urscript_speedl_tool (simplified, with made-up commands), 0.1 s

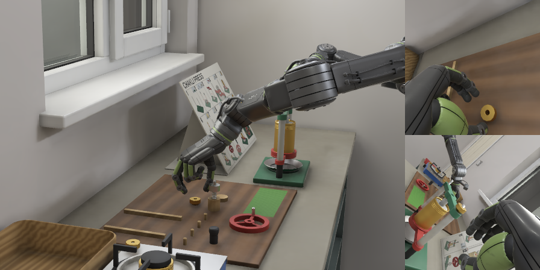R 304 381 2001, -44 80 -41, -36 -58 -73, 30, tips 15 25 124, 21 69 125, 4 70 125, -12 70 122, -28 72 109. L -7 531 1523, -1 100 0, 98 1 18, 40, tips 15 -19 124, 24 -74 125, 6 -74 125, -10 -40 66, -21 -39 60. Base. Camera 588, 1 25 97, 100 -2 0

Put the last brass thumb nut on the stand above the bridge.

right: speedl(in_tool([0.000, 0.000, 0.000, 0.00, 0.00, 0.00]), a=5)
right: rq_move(174)
right: set_thumb([0.000, 0.000, 0.000])
right: set_index([0.000, 0.000, 0.000])
right: set_middle([0.000, 0.000, 0.000])
right: set_ring([0.000, 0.000, 0.000])
right: set_little([0.000, 0.000, 0.000])
left: speedl(in_tool([-0.001, -0.001, 0.004, 0.00, 0.00, 0.00]), a=5)
left: rq_move(148)
left: set_thumb([0.000, 0.000, 0.000])
left: set_index([0.000, 0.000, 0.000])
left: set_middle([0.000, 0.000, 0.000])
left: set_ring([0.000, 0.000, 0.000])
left: set_little([0.000, 0.000, 0.000])
set_base([0.000, 0.000, 0.00])
